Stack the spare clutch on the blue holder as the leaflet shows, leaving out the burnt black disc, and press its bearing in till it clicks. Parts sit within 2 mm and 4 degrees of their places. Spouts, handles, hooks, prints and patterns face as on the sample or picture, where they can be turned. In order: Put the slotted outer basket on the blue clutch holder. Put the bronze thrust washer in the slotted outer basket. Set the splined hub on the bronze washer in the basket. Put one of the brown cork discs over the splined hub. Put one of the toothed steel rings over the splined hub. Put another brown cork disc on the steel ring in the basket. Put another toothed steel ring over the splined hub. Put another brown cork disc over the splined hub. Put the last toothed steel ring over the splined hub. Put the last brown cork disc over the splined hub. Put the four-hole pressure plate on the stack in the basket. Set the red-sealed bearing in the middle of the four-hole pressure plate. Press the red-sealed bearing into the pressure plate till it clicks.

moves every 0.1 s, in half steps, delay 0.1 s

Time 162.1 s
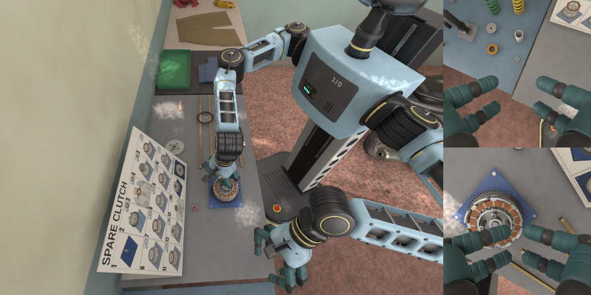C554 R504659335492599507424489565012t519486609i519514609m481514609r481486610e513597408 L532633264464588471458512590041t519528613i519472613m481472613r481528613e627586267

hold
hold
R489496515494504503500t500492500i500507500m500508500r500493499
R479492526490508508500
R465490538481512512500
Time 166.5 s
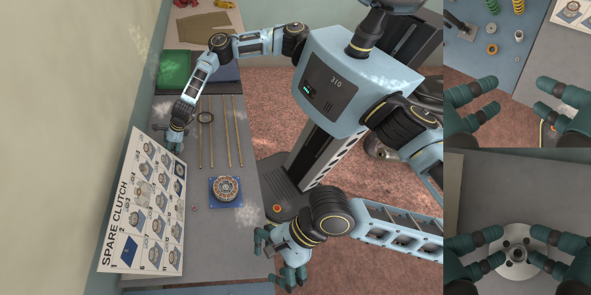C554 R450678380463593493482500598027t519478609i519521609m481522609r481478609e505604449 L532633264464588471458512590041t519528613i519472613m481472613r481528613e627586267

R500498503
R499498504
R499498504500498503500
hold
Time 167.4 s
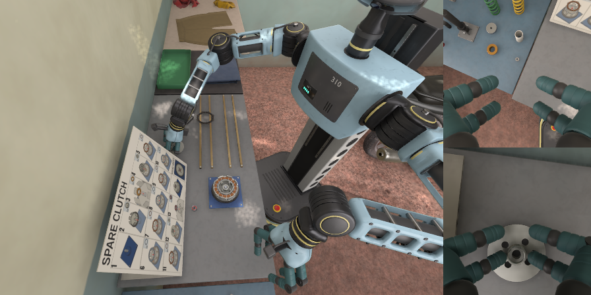C554 R449678381463592493481500598022t519481609i519519609m481519609r481481609e505604449 L532633264464588471458512590041t519528613i519472613m481472613r481528613e627586267

Rt500505500i500495500m500495500r500505500
Rt500505500i500495500m500495500r500505500
Rt500505500i500495500m500495500r500505500
Rt500505500i500495500m500500499r500500499
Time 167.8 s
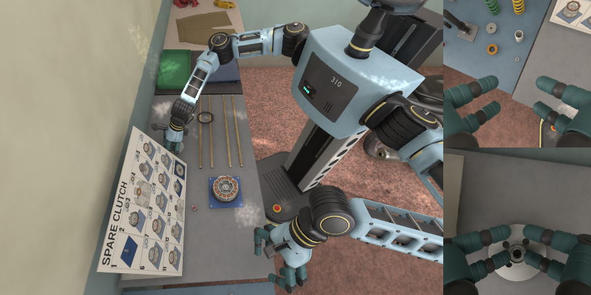C554 R450677381463592493481500598010t519487609i519513609m481516610r481484610e505604449 L532633264464588471458512590041t519528613i519472613m481472613r481528613e627586267

R501502501t500505500i500495500m500500499r500500499
Rt500505500i500495500
Rt500505500i500495500
Rt500500499i500499499m500497499r500503499
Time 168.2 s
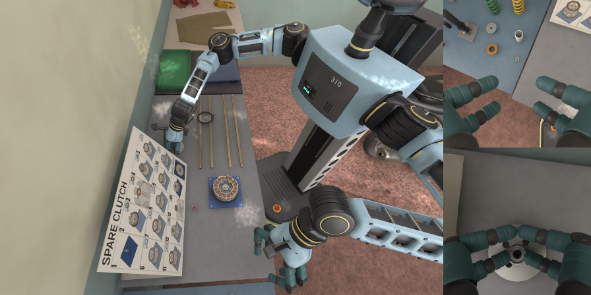C554 R450678381463593493481500598000t519493609i519508609m481516609r481484609e505604449 L532633264464588471458512590041t519528613i519472613m481472613r481528613e627586267

Rt500501497i500497496m500495497r500505497
Rt500499498i500499497m500497498r500503498
Rt500501499i500498498m500496498r500504498
Rt500500501i500500499m500497499r500503499
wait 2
Rt500502498i500497498m500494497r500506497
Rt500505495i500491493m500488492r500512492
R500494503t500508493i500487489m500483487r500517487
R501488501t500505496i500491493m500486490r500514490
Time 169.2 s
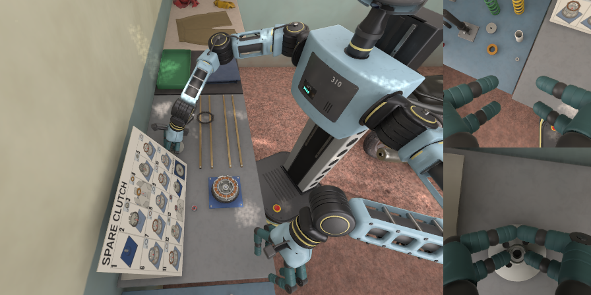C554 R450678381463593493481500598000t519494607i519506607m481516609r481484609e505604449 L532633264464588471458512590041t519528613i519472613m481472613r481528613e627586267

R501482501t500501499i500497498m500491494r500509494
R501480501t500498501i500502501m500496498r500504498
R501486501t500497501i500503501m500497498r500503498
Rt500498501
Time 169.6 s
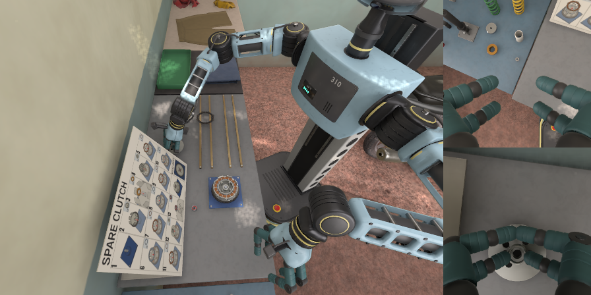C554 R450675381463592493481500598000t519493607i519506607m481516609r481484609e505603450 L532633264464588471458512590041t519528613i519472613m481472613r481528613e627586267

Rt500501500i500499499m500494497r500506497
Rt500506496i500492494m500488492r500512492
R501498501t500509492i500487488m500482486r500517486
Rt500507494i500489490
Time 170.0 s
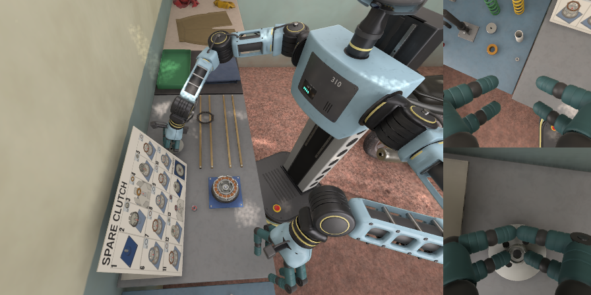C554 R450675381463592493481500598000t519493607i519506606m481516609r481484609e505603450 L532633264464588471458512590041t519528613i519472613m481472613r481528613e627586267

Rt500503497i500494495m500487490r500514490
R501498501t500500501i500499499m500491494r500509494
Rt500497503i500504503m500496498r500504498
Rt500496502i500505503m500497498r500503498
Rt500497501
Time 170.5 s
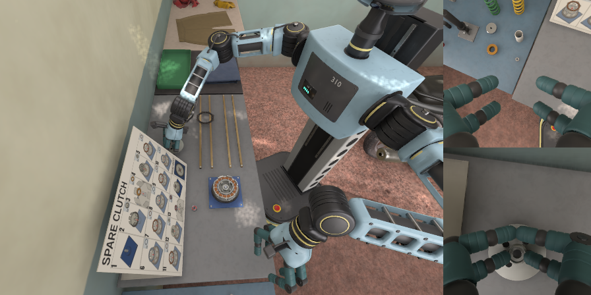C554 R450675381463592493481500598000t519492608i519507606m481516609r481484609e505603450 L532633264464588471458512590041t519528613i519472613m481472613r481528613e627586267

R503488500t500501499i500498499m500494496r500507496
R506470500t500507495i500491493m500487491r500513491
R518448495500502500500t500510492i500486488m500482486r500518486
R540430485t500508494i500489491
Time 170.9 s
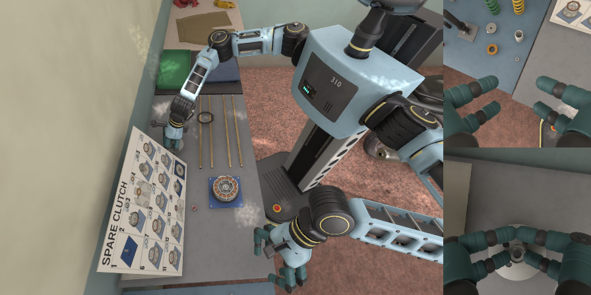C554 R450671380463592493481500598000t519493606i519505605m481516609r481484609e505602450 L532633264464588471458512590041t519528613i519472613m481472613r481528613e627586267

R568432476500504500500t500503498i500495496m500487490r500513490
R593444463500506500500t500500501i500499500m500491494r500509494
R607462454501508499500t500496503i500505503m500496498r500504498
R612474448501510499500t500496502i500505503m500497498r500503498
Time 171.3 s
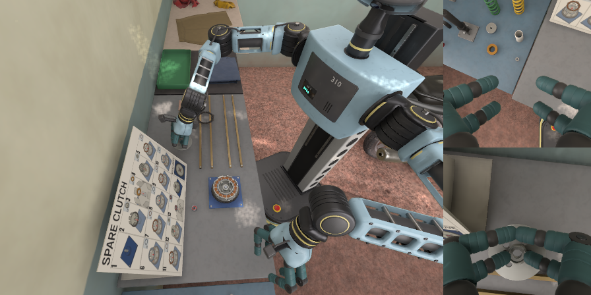C554 R463660375462592494484500599000t519493607i519505605m481516609r481484609e504598452 L532633264464588471458512590041t519528613i519472613m481472613r481528613e627586267

R610482438500512497500
R606484429500512497500t500504497i500495496m500490493r500510493
R597484418500514497500t500509493i500488490m500485488r500516488
R588482407500516500500t500509493i500487489m500482486r500518486
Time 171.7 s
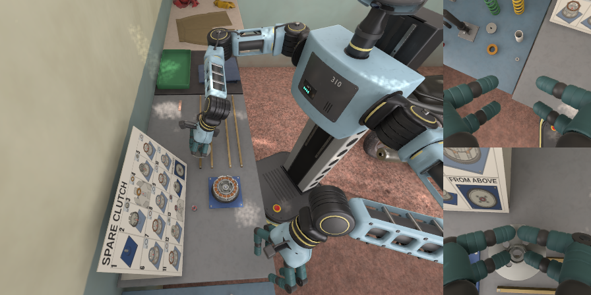C554 R482657363462593496491500600000t519492606i519506605m481516609r481484609e503597443 L532633264464588471458512590041t519528613i519472613m481472613r481528613e627586267

R577486400500516500500t500505497i500493495m500484488r500516488
R572490395500516500500t500501500i500498499m500489492r500511492
R563500401499516499500t500498502i500502502m500494496r500506496
R555510410499514499500t500496502i500505503m500497498r500503498
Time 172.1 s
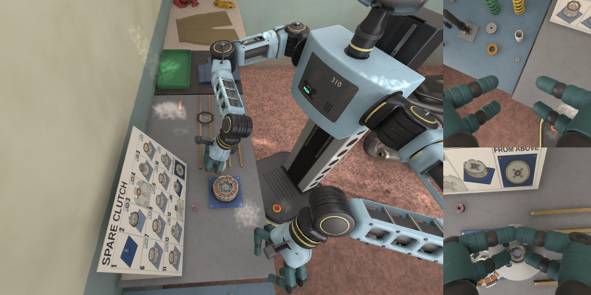C554 R496655345462593501502499600000t519493606i519505605m481516610r481484609e506598423 L532633264464588471458512590041t519528613i519472613m481472613r481528613e627586267

R545520427497510500500
R534526445499508501500t500501500i500500499m500494496r500506496
R522520466t500506496i500492494m500487491r500513491
R511510485t500510493i500487489m500482486r500518486
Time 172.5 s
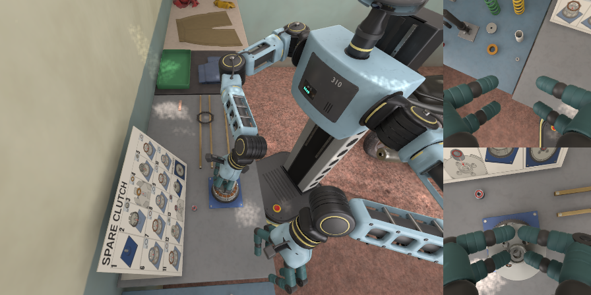C554 R503659332463593504509499600000t519491607i519508606m481516610r481484609e514600407 L532633264464588471458512590041t519528613i519472613m481472613r481528613e627586267

Ri500489492
Rt500503498i500495497m500487490r500513490
Rt500499500i500500501m500491494r500509494
Rt500496502i500505503m500496497r500504497
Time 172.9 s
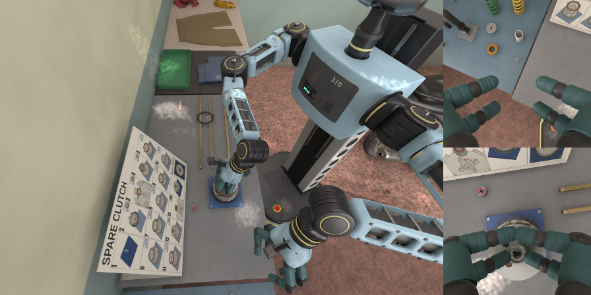C554 R504660330462593504509500600000t519494606i519505604m481516609r481485609e516601404 L532633264464588471458512590041t519528613i519472613m481472613r481528613e627586267

Rt500496502i500505503m500497498r500503498
hold
Rt500504498i500495497m500490494r500510494
Rt500509494i500488491m500484488r500515488
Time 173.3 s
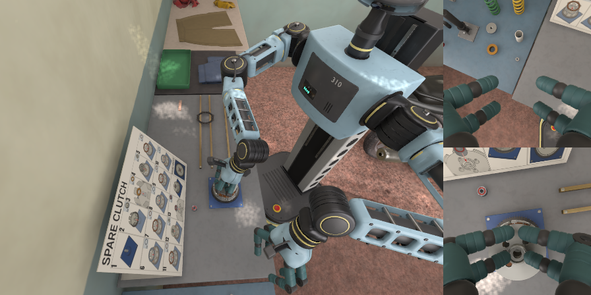C554 R504660330462593503509500600003t519490608i519509607m481516610r481484610e516601404 L532633264464588471458512590041t519528613i519472613m481472613r481528613e627586267

Rt500510493i500487489m500482486r500518486
Rt500505496i500493494m500484488r500516488
Rt500501499i500498498m500489492r500511492
Rt500498502i500502502m500494496r500506496
Rt500496502i500505503m500497498r500503498
Ri500505503
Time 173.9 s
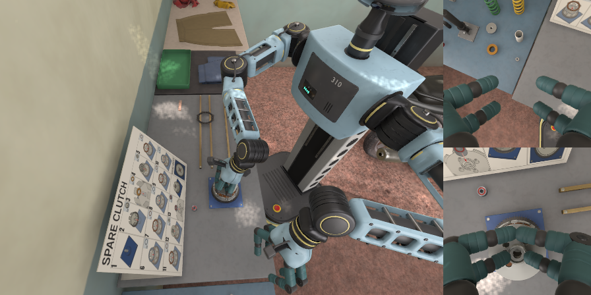C554 R504660330462593503509500600000t519492607i519506605m481516610r481484610e516601404 L532633264464588471458512590041t519528613i519472613m481472613r481528613e627586267

Rt500499501i500502502m500496498r500504498
Rt500505497i500494496m500490493r500510493
Rt500509494i500487490m500484488r500516488
Rt500509493i500487489m500482486r500518486
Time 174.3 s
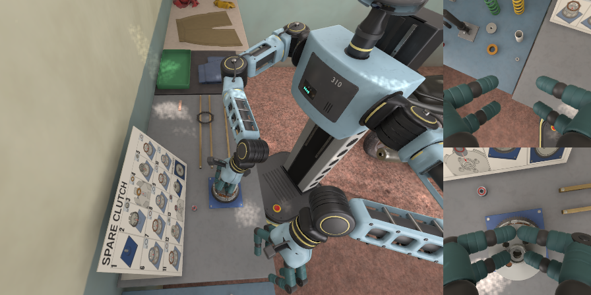C554 R504660330462593503509500600000t519493606i519506606m481516610r481484610e516601404 L532633264464588471458512590041t519528613i519472613m481472613r481528613e627586267

Rt500505496i500493494m500485488r500515488
Rt500501499i500498498m500489492r500511492
Rt500498501i500503501m500494496r500506496
Rt500496503i500505503m500497498r500503498
hold
Rt500501499i500498499m500493495r500507495
